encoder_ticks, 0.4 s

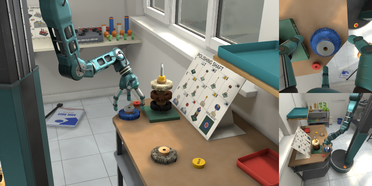R joints -64 5 88 -40 -87 -99, 294 271 62, 0 0 -100, -95 31 0, 125, tips 0 -71 153, 61 35 153, -62 36 153. Torso joints 775. Base. Camera 578 -1120 749, -15 90 -40, 99 16 0
1325,2106,3053,1597,1055,925,125,0,-71,153,61,35,153,-62,36,153,775,0,0,2048

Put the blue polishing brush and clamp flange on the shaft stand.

1326,2116,2945,1590,1130,987,126,0,-71,153,61,36,153,-62,36,153,775,0,0,2048
